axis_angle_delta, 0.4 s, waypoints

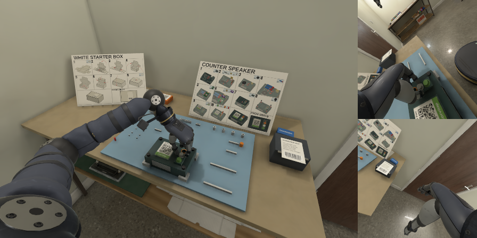R 500 -305 312, 0 0 -100, 100 0 0, 96, tips 15 -12 123, 21 106 124, 4 106 125, -13 107 122, -28 104 102. L 481 269 82, -1 -2 -100, -15 99 -2, 8, tips 15 -30 124, 16 -62 125, 7 -44 67, -10 -41 59, -22 -40 54. Base. Head 33 37. Camera 123 47 559, 67 43 -60, 54 -84 0

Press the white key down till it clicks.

right position: 0.0 0.0 0.0
left position: 0.0 0.0 0.4; gripper: 1.3; thumb: 0.0 0.2 0.0; index: -0.1 -0.5 0.0; middle: 0.0 0.0 0.2; ring: 0.0 0.1 0.5; little: 0.0 0.0 0.2
base: 0.0 0.0 0.0
head: -0.1 0.0
